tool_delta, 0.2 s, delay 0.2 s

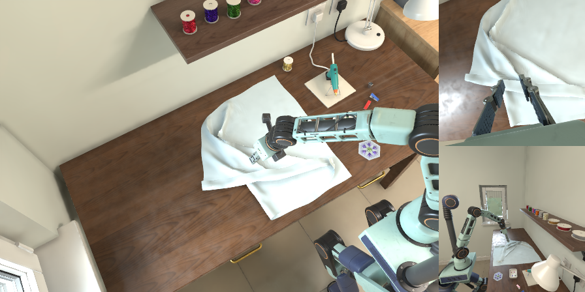R 78 1155 578, -20 96 21, 85 7 52, 41. Camera 1285, -5 88 47, 100 5 0

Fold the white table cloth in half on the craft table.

R529424523508510470503
